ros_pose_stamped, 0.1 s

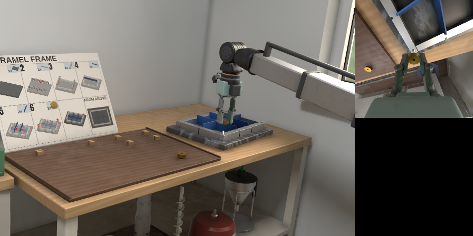R 839 -31 102, 0 0 -100, -32 -95 0, 27. Base. Camera -150 1242 521, 67 -70 -26, -70 -70 9
pose: {position: {x: 0.8387, y: -0.0307, z: 0.1025}, orientation: {x: 0.986, y: -0.164, z: 0.001, w: 0.000}}
gripper: {position: 0.0269}
base: {forward: 0.0000, left: 0.0000, turn_left: 0.000}

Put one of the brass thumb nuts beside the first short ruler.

pose: {position: {x: 0.8385, y: -0.0293, z: 0.0955}, orientation: {x: 0.986, y: -0.164, z: 0.001, w: 0.000}}
gripper: {position: 0.0000}
